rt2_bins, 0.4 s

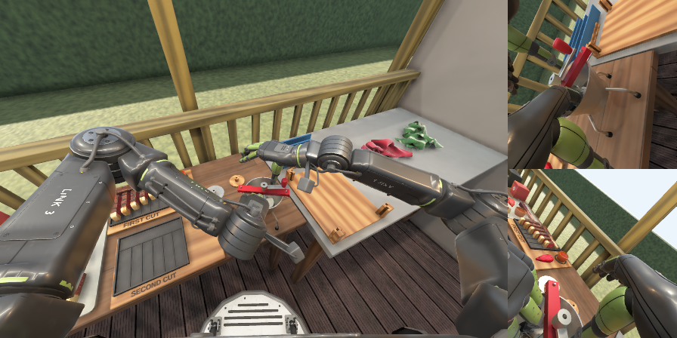R 460 -22 182, 22 37 -90, 46 78 43, 96, tips 14 -11 123, 21 104 125, 4 107 125, -13 107 122, -28 103 103. L 339 -3 93, 13 20 -97, -91 40 -4, 96, tips 15 12 123, 21 -104 125, 4 -106 125, -13 -106 121, -28 -104 102. Base. Camera 103 -3 560, 69 -1 -72, -2 -100 0

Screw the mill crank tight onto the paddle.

0 112 125 138 128 128 128 0 128 128 128 128 128 128 128 128 128 128 128 128 128 128 128 128 128 128 128 128 128 0 128 128 128 128 127 127 128 128 128 128 128 128 128 128 128 128 128 128
